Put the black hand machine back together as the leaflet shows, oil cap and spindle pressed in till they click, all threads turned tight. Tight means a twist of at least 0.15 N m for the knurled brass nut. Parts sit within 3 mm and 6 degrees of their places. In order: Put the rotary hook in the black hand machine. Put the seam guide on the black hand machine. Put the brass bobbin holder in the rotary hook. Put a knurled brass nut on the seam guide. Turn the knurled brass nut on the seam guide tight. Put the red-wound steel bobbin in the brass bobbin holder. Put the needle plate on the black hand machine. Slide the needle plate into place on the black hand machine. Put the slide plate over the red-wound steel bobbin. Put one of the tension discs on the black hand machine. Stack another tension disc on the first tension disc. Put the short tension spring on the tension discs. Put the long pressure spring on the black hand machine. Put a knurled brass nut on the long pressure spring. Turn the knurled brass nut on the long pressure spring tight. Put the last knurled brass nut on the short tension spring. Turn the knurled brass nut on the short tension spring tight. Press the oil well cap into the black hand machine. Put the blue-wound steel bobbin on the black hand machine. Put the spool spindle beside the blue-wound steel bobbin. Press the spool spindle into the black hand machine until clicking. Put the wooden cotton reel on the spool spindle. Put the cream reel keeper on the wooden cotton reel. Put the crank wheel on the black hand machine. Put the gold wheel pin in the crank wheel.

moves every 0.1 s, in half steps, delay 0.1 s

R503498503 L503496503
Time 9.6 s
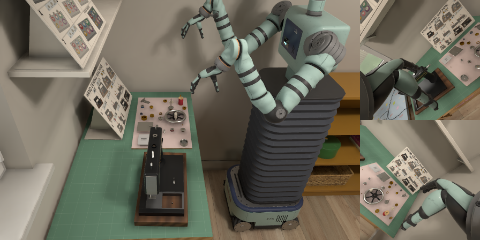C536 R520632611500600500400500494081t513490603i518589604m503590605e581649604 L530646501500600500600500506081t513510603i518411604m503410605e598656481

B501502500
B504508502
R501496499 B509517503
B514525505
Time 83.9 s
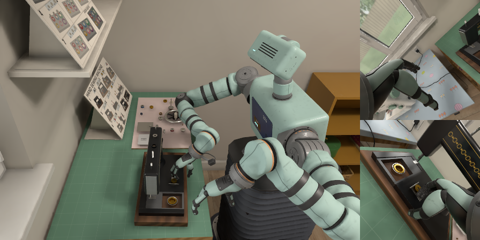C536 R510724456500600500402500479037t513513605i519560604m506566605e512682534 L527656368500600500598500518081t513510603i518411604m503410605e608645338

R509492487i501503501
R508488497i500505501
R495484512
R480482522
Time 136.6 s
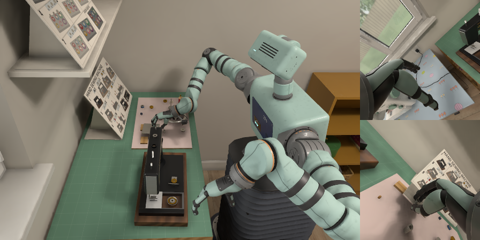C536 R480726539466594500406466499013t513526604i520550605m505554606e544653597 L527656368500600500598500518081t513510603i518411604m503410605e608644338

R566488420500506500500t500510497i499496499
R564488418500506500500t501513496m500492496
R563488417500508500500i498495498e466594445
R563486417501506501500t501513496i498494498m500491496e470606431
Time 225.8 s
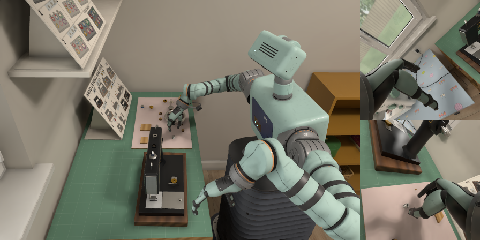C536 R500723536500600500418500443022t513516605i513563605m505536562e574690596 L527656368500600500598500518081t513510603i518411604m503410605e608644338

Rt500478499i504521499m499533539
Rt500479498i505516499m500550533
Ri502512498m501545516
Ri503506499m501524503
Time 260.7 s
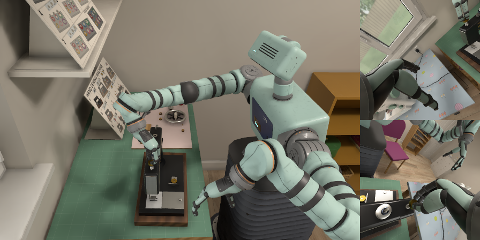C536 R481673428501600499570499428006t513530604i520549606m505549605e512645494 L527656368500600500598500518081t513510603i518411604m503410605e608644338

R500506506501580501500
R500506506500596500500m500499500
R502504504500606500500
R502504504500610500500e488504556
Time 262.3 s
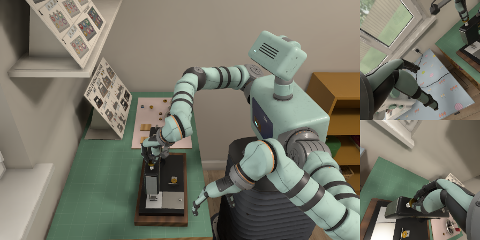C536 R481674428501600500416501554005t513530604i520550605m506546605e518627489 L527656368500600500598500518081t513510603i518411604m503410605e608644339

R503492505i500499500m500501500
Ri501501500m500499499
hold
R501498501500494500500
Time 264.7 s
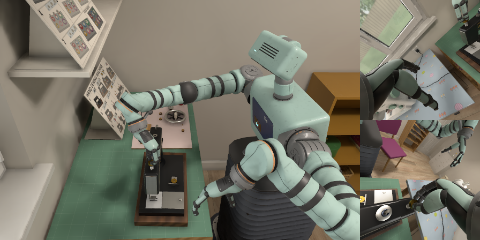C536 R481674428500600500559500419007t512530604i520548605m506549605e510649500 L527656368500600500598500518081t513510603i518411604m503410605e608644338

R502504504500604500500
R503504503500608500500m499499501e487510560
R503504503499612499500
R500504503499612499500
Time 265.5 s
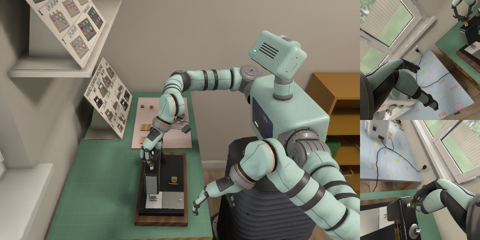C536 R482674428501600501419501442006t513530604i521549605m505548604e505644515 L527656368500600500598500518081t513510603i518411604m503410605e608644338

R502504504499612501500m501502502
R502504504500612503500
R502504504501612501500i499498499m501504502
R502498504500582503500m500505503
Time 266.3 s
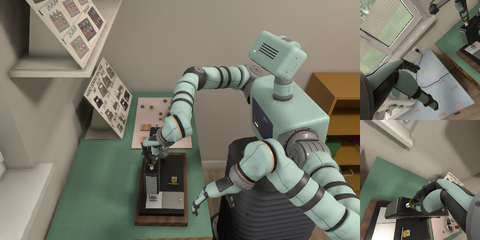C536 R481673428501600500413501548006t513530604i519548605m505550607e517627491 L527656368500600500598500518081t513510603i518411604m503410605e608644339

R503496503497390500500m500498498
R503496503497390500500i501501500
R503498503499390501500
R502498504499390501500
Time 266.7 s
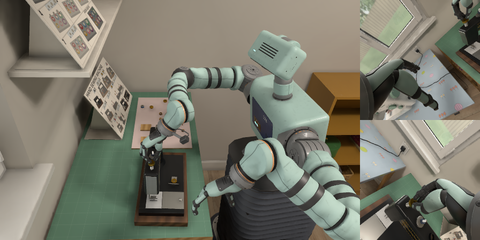C536 R482673428501600501404501471006t513530604i520548605m505550606e507639510 L527656368500600500598500518081t513510603i518411604m503410605e608644338

R500498506499388499500i500501501
R500498503499388499500
R500498503499390499500
R500498503499390499500
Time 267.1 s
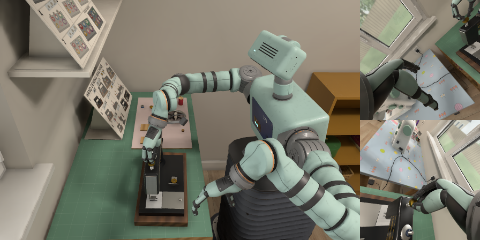C536 R482673429500600501458501409006t513530604i520549606m505549605e505651518 L527656368500600500598500518081t513510603i518411604m503410605e608644338

R500498503499390499500
R501496501497398500500
R501496501497408500500
R503498503500420500500
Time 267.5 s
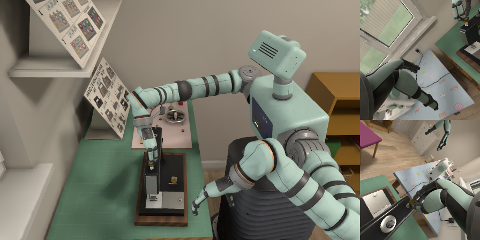C536 R481673429501600500537500407006t513530604i520549606m505549605e507652508 L527656368500600500598500518081t513510603i518411604m503410605e608644338

R504504504501450501500
R504510504500486503500
R502506504502530504500
R502504507501566501500
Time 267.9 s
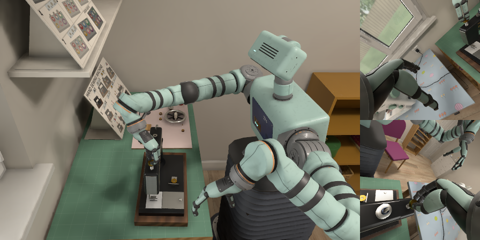C536 R481674428501600499569499427007t513530604i520549606m505549605e512646495 L527656368500600500598500518081t513510603i518411604m503410605e608644338

R502504507501586499500
R502504504501600499500
R500504503500608500500e486514567
R502504504500612500500m500499501
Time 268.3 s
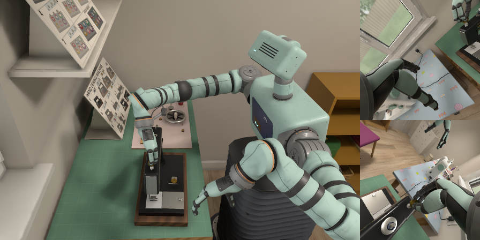C536 R482674429500600501516501401007t512530604i520549606m505549605e506654512 L527656368500600500598500518081t513510603i518411604m503410605e608644338

R502504504500612500500
R503504503500612500500i499499499
R503504503500612500500
R503504503499612501500i499498499e511452451
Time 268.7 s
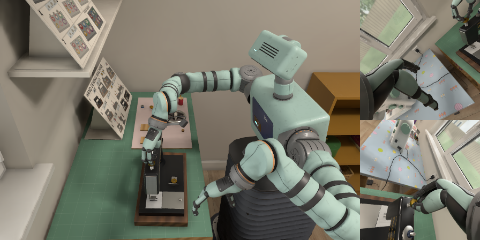C536 R482674428501600501438501422007t513530604i521550606m505549605e505647518 L527656368500600500598500518081t513510603i518411604m503410605e608644338

R501504501499612501500
R500504503500612500500i499496499
R502504504500612500500m500502502
R502502504500612503500
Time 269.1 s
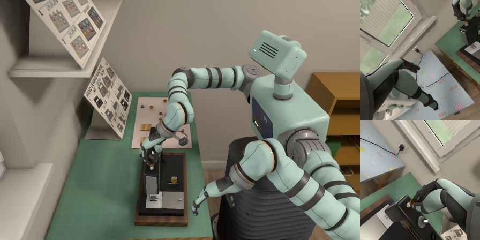C536 R481674428501600500400501494006t513530604i520550606m505547604e509635505 L527656368500600500598500518081t513510603i518411604m503410605e608644338

R502500504500594503500i500496499m500503503
R502492504500552503500i500496499m500504503
R503488505i500496499m500505503
Ri499496499
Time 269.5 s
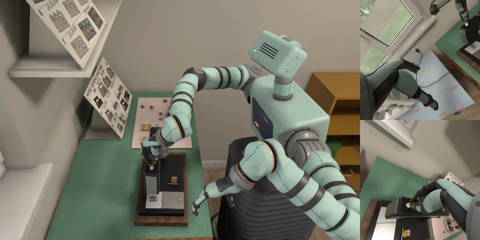C536 R481674428501600500416501555006t513530604i520549606m505547606e518628489 L527656368500600500598500518081t513510603i518411604m503410605e608643339

R503496503i500501500m500500499
hold
hold
Rm500499499
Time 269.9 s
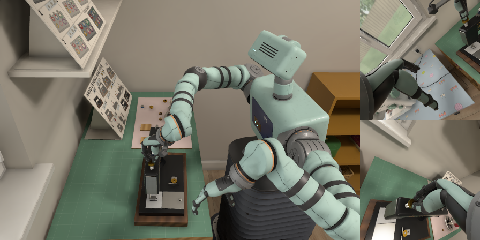C536 R481673428500600500417500556006t513530604i520547605m505549606e519627488 L527656368500600500598500518081t513510603i518411604m503410605e608644339

R502496504500498500500
R502496504500464500500
R504498504500418500500
R503498505499396499500
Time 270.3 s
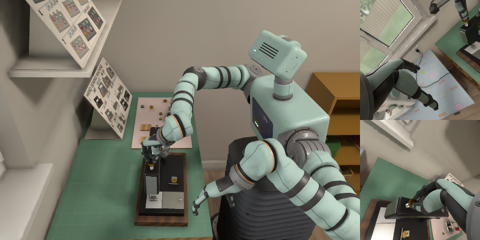C536 R481673428500600500411500546006t513530604i520548605m505549605e517628491 L527656368500600500598500518081t513510603i518411604m503410605e608644338

R500496506499390499500
R502496504497390500500
R503498503497390500500
R503498503500388500500
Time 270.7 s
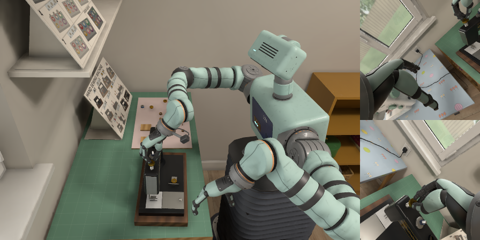C536 R482673428501600500406501467006t513530604i520548605m505548605e507639511 L527656368500600500598500518081t513510603i518411604m503410605e608644338

R502496504499388499500
R499498504499390499500
R499498504497390500500
R500498503499390499500
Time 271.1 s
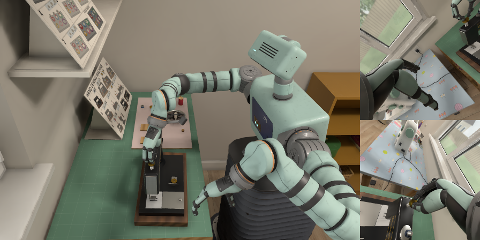C536 R482673429500600501462501408006t513530604i520548605m505548605e505651518 L527656368500600500598500518081t513510603i518411604m503410605e608644338

R500498503499390499500
R501496501497400500500
R503496503499412501500
R502498504501424501500
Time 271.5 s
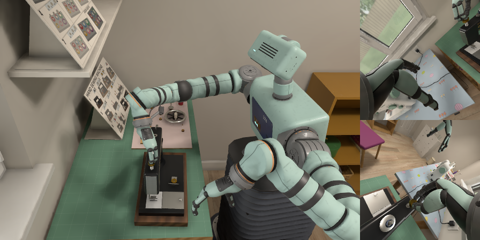C536 R481673429501600500540499408006t513530604i520548605m505548605e507652507 L527656368500600500598500518081t513510603i518411604m503410605e608644338

R504506504501456501500
R504510504501494501500
R500506506501540501500
R500504506501574501500
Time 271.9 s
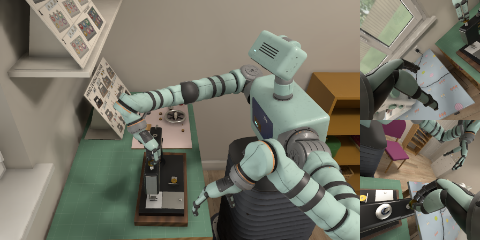C536 R481674428501600499568499427006t513530604i520548605m505548605e512646495 L527656368500600500598500518081t513510603i518411604m503410605e608644338

R502504507501594501500
R503504505500606500500e479532581
R503504503500610500500
R502504504499610499500
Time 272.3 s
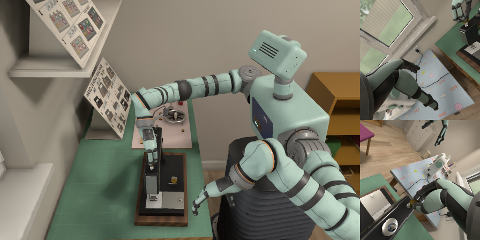C536 R481674428500600501509501400006t512530604i520549605m505550605e506654513 L527656368500600500598500518081t513510603i518411604m503410605e608644338

R502504504499612499500m500498500
R503504503500612500500
R503504503500612500500i500499500
R503504503500612500500m500498501
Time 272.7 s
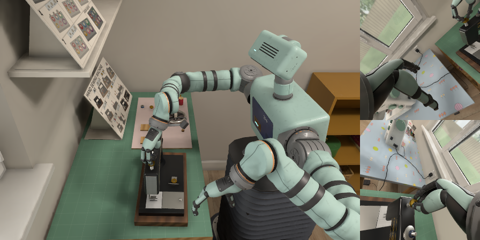C536 R481674428501600501433501426007t512530604i520550605m505549605e505647518 L527656368500600500598500518081t513510603i518411604m503410605e608644338

R503504503500612500500i499498500
R503504503499612501500
R503504503500612503500
R503504503501610501500i499497499
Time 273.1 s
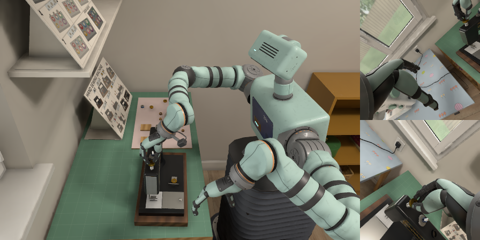C536 R481674428501600500400501501006t513530604i520550606m505547605e510633504 L527656368500600500598500518081t513510603i518411604m503410605e608644338

R503498503501582501500
R503492503500538503500i500497499m500503502
R503490503499480501500
R504492504499428501500m500502500e456526565
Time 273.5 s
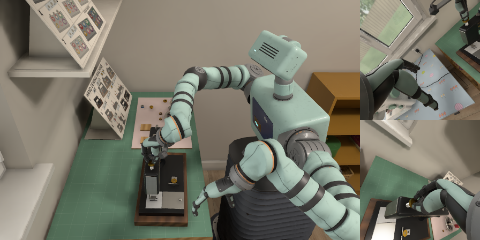C536 R481674428501600500417501555006t513530604i520549606m505547606e519627489 L527656368500600500598500518081t513510603i518411604m503410605e608644339

R503494505499400501500i500501500
R502496504497390500500m500500499
R502498504497388500500
R502498504499390501500
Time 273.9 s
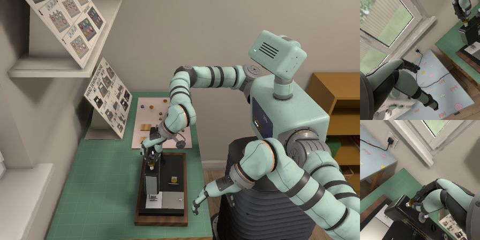C536 R482673428501600500400501491006t513530604i520548605m505549606e509635505 L527656368500600500598500518081t513510603i518411604m503410605e608644338

R500498503499390501500
R500498503499390499500
R502498504499390499500
R502498504499390499500
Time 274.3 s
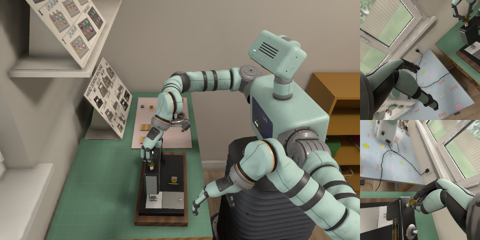C536 R482673429500600501440501420006t513530604i520548605m505549605e505649518 L527656368500600500598500518081t513510603i518411604m503410605e608644338

R500498503499390499500
R500498503499390499500
R500498503497396500500
R501496501499408501500
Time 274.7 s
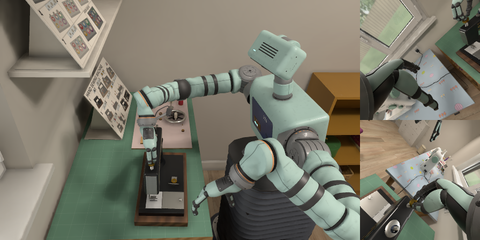C536 R481673429501600501519501402006t513530604i520549605m505549605e506653512 L527656368500600500598500518081t513510603i518411604m503410605e608644338

R501496501499420501500
R504504504501450501500
R506510505501486501500
R502506504503532503500
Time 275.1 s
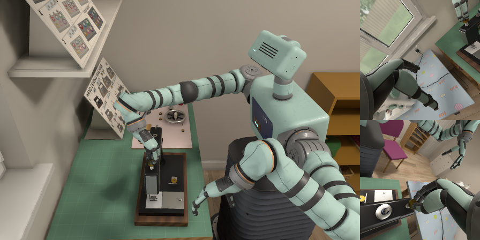C536 R481674429501600499569499427006t513530604i520549605m505549605e512645495 L527656368500600500598500518081t513510603i518411604m503410605e608644338

R500504506501570501500
R502504507500590500500
R503504505500602500500
R502504504500610500500
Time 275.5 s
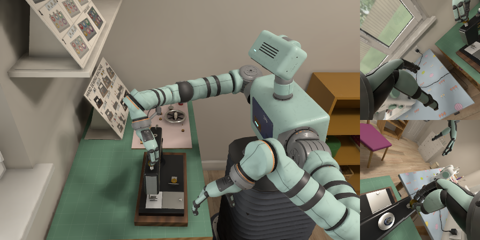C536 R481674429500600500533500406007t512530604i520549605m505550605e507653509 L527656368500600500598500518081t513510603i518411604m503410605e608644338

R502504504500612500500m500498500e490492545
R503504503499610499500
R503504503499612499500i500499500m500497500
R503504503500612500500
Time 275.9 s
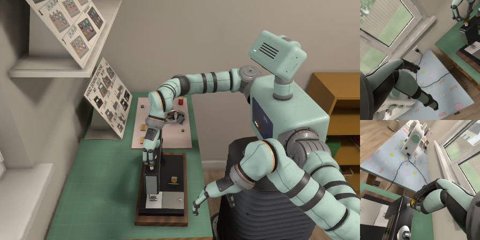C536 R481674428500600500453501412007t512530604i520549605m505550605e504650519 L527656368500600500598500518081t513510603i518411604m503410605e608644338

R503504503500612500500m500497500
R503504503500612500500i500498500m500498501
R503504503500612500500
R504504501500612503500i500497499
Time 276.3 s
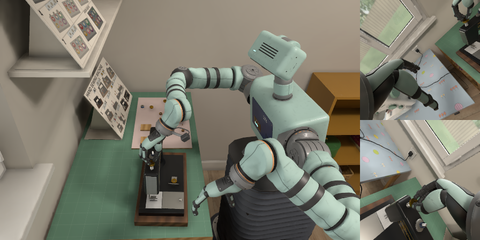C536 R481674428501600500403501476006t513530604i520550606m505548605e507637509 L527656368500600500598500518081t513510603i518411604m503410605e608644338

R503504503501612501500m500500501
R503500503500590503500m500501501
R504492501500546503500i499497499
R503490503m500502501
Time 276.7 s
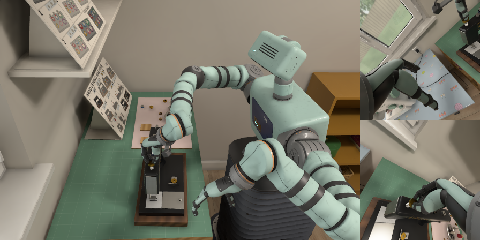C536 R481674428501600500414501551005t513530604i521549605m505546605e517627490 L527656368500600500598500518081t513510603i518411604m503410605e608644339

R502492504
Ri500501500
hold
hold
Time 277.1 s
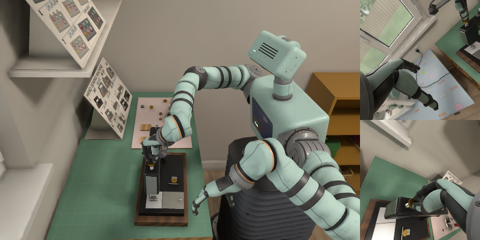C536 R481673428501600500417500555005t513530604i520547605m505548606e519626488 L527656368500600500598500518081t513510603i518411604m503410605e608644339

R501498501500454500500
R503498503500408500500
R502496507497392500500
R502496507497390500500
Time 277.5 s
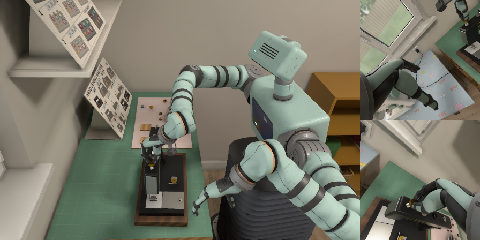C536 R481673428500600501403500525006t513530604i520548605m505548606e513629497 L527656368500600500598500518081t513510603i518411604m503410605e608644338

R502496504499388499500e465578579
R503496503499388499500
R502498504497390500500
R502498504497390500500
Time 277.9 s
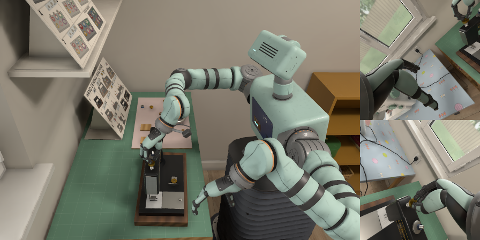C536 R482673428501600501417501445006t513530604i520548605m505548606e505643515 L527656368500600500598500518081t513510603i518411604m503410605e608644338

R499498504497388500500
R499498504499388499500
R500498503499390499500
R501496501499392499500
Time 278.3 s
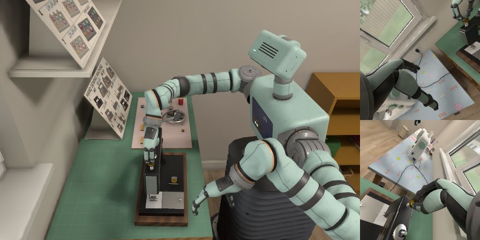C536 R481673429500600501486501401006t513530604i520548605m505548606e505653517 L527656368500600500598500518081t513510603i518411604m503410605e608644338

R503496503497400500500
R502498504499410501500
R502500504500430503500
R504506504501464501500
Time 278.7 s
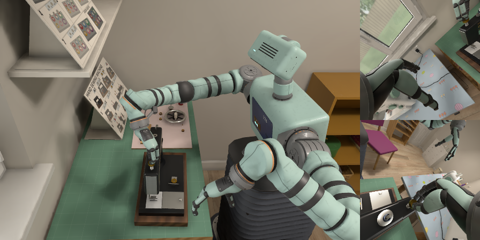C536 R481673429501600499558499418006t513530604i520548605m505548606e509649501 L527656368500600500598500518081t513510603i518411604m503410605e608644338

R504508504501508501500
R500504506501552501500m500501500
R502504507501582501500
R500504506501598501500
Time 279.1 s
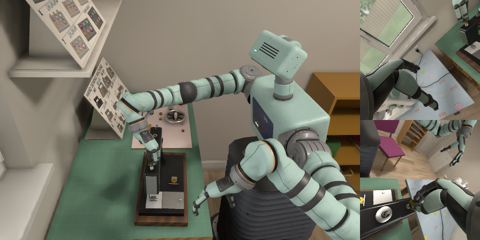C536 R482674428500600500557500418006t512530604i520548605m505548605e509649501 L527656368500600500598500518081t513510603i518411604m503410605e608644338

R502504504500608500500
R502504504499612499500m500499500e488502559
R502504504499612499500
R503504503500612500500m500498500
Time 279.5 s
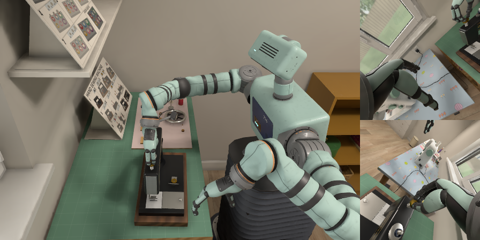C536 R481674428500600501482501402006t512530604i520548605m505550605e505653518 L527656368500600500598500518081t513510603i518411604m503410605e608644338

R503504503500610500500i500501501
R503504503499612499500
R503504503500612500500
R501506501500612500500m500497500
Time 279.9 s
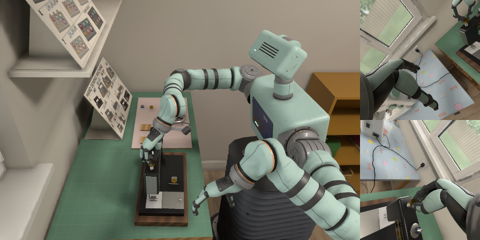C536 R481674428501600500415501447007t513530604i520549605m506550605e505642515 L527656368500600500598500518081t513510603i518411604m503410605e608644338

R500506503500612503500
R499506504501612501500m500499500
R499504504501606501500m500501500
R502498504500570503500
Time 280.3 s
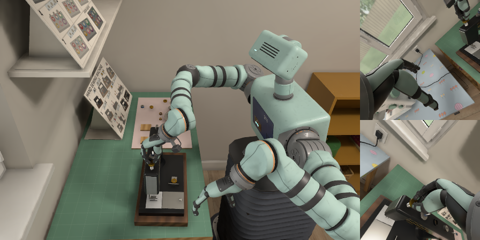C536 R481674428501600500404501528005t513530604i520548605m506547605e513629497 L527656368500600500598500518081t513510603i518411604m503410605e608643338

R502492504500522503500
R502490507500464503500m500501500
R503494505499416501500
R504496504499394499500e445554590
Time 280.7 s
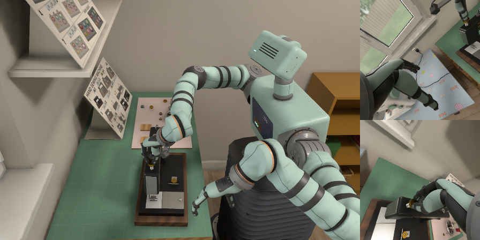C536 R481674428501600500410500544006t513530604i520549606m506548605e516627492 L527656368500600500598500518081t513510603i518411604m503410605e608643339

R504496504499390499500
R502496504499390501500
R500498503499390501500
R503498503499390499500
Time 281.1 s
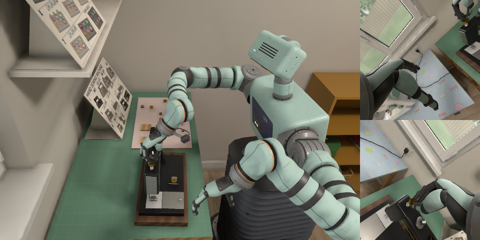C536 R482673428501600501406501465006t513530604i520549606m506549605e506639511 L527656368500600500598500518081t513510603i518411604m503410605e608644338

R502498504499388499500
R499498504497390500500
R500498503496390499500
R500498503499390499500
